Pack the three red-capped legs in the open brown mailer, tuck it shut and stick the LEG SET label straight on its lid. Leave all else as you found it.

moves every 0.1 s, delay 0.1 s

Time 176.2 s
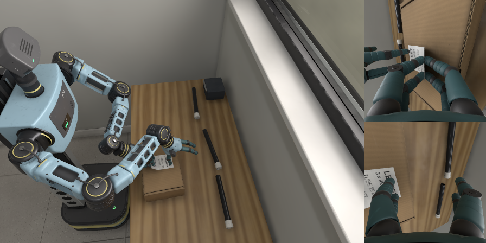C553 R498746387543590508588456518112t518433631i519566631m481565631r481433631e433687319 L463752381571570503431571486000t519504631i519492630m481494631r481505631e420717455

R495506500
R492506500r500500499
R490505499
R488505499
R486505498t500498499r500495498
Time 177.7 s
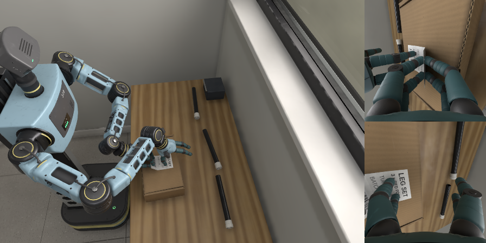C553 R492748387542590509589457518112t519434631i519566631m481565631r481435631e431688317 L462752381571570503430571486000t519504631i519492630m481494631r481505631e420717456

Lt500499500m500497500r500501500
Lt500499500r500499500
Lt500500499i500497500m500497500
hold
Rt500498499 Li500497499m500497499
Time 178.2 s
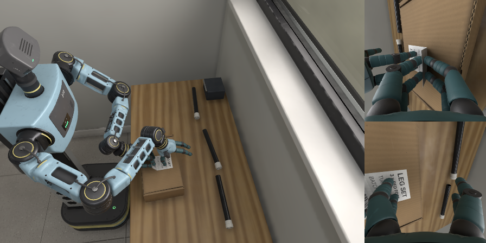C553 R492748387542591508589458518112t519432630i519566631m481565631r481433631e431688317 L463753381571570503431571486000t519504631i519489631m481490632r481506631e420717456

Rr500495498 Lt500499500
Rt500499500
hold
hold
Rt500499500r500496499 Li500496500m500495500
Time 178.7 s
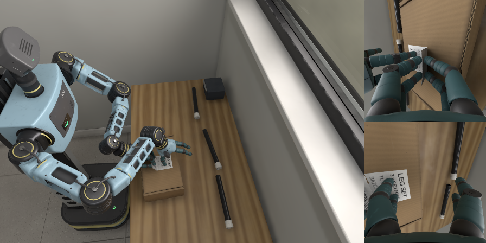C553 R492748387542591508589458518112t519432630i519566631m481565631r481433630e431688317 L463753381571570503431571486003t519505631i519486630m481488631r481505631e420717456

Rt500499500r500497499 L498499500
Rt501500500 Li500496501m500495501
Rt500501500r500498499 L497499500i500495500m500494501
Rr500499500 Lm500494501
L497499500i500496500
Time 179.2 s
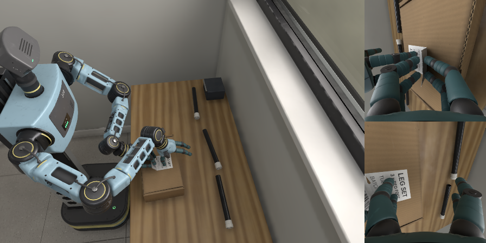C553 R491748387541591508589458518112t519433631i519566631m481565631r481432630e431688317 L462753381571570503431571486008t519505631i519481630m481481631r481506631e419717456

Rr500499500 L497499500
L497499500
Rr500500499 L497499500
L497499500
Rt500501501r500501500 L497499500
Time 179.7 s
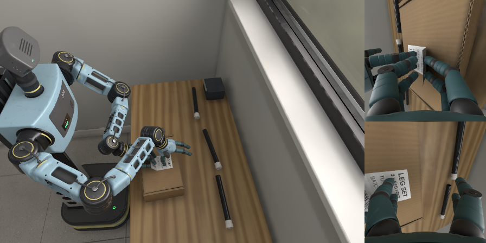C553 R491748387541591508589458518112t519433631i519566631m481565631r481432630e431688317 L462753381571570503431571486011t519505631i519478630m481478632r481506632e419717455

L497499500
L497499500i500496500m500497500
Rr500501501 L497499500
Rt500501500r500501501 L497500500i500496501m500497500
hold
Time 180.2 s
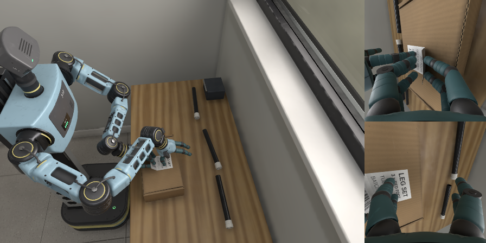C553 R491748387541591509589458518112t518434632i519566631m481565631r481433631e431688316 L461752380571570503431571486013t519504631i519475630m481475632r481504631e419717455

Rr500502500 L498500500m500498500
Lm500499499
L498500500
hold
L498500501
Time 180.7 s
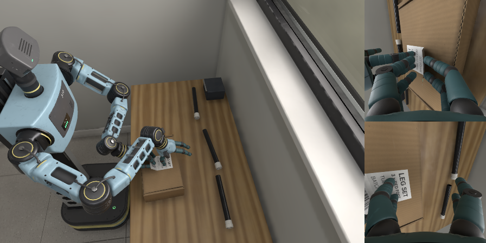C553 R491748387541591509589458518112t518434631i519566631m481565631r481434631e431688317 L460753380571570503431571486015t519504631i519473631m481474631r481504631e419717455

hold
Rt501501500r500501501 L498500501
L498500500
L498499500
L497499500e502497499
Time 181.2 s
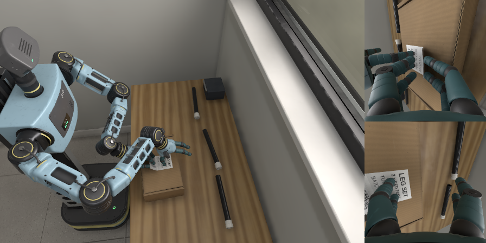C553 R491748387541591508589458518112t519434631i519566631m481565631r481434631e431688317 L459753380571570503431571486015t519504631i519473631m481474631r481504631e419718455

L494499500
L491499499
L488499498
Rt500500501r500502501 L486498498
L487498498
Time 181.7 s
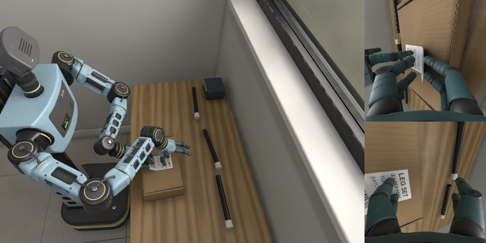C553 R491748387541591508589458518112t519434631i519566631m481565631r481434631e431688317 L457752380571570503431571486015t519504631i519473631m481474631r481504631e419717455

L490498499
hold
Rt499500500
hold
hold
